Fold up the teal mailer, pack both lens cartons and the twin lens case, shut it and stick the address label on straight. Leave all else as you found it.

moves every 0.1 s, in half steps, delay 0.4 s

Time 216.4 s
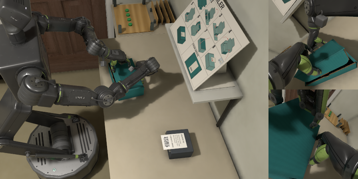C553 R513785487495600499472500596059t513496625i514598625m507544574r490540566l479539560e468745419 L488767485516599505406517471051t517500624i515413625m506457574r490460566l479461559e427742543

Rt502513500i502487500m500500497r500500497 Lt501486500
Rt502500500i501498499m500500497r500500497l501501498
Rt501492501i500507500m500500497l500500498
Rt501488500i500511500m500500497r500500497l500500498 L500502500
Rt501489500i500511500m500500497l500500498 L500512500t500495500
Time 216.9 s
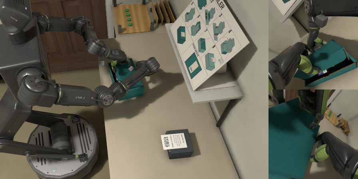C553 R513785487495600499472500596029t514517625i515578627m507544571r490540563l479539557e468745419 L488767485516599505406517471042t518492625i515413625m506457574r490460566l479461559e427742543

Rt502491499i501508499r500501498 L499520502t501496500
Rt502493499i501506499m500500501r500501500l500501500 L497522501t501497500
Ri501505499m500500502r500501502l500500501 L494520498503500497500t500498500
Rt502496500m500500503r500500503l500500502 L490518497504498493500t500499500
Rm500500503l500499503 L489516496503498490500
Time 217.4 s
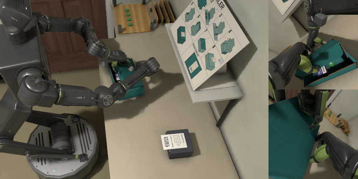C553 R513785487495600499472500596046t513505626i514589627m507544566r490540559l479540554e468745419 L488769485517598505406517471039t518489625i515413625m506457574r490460566l479461559e426743543

Rt501497500i501502500m500500503r500500502 L486514498504500489500t500499500
Ri501502500r500500502 L484510497504500489500m499500501
Rm500500502l501500501 Lt499498500
Rt501501500i500499500
Rt501504500i500496500m500500499r499500500 Lt499497500i500502500
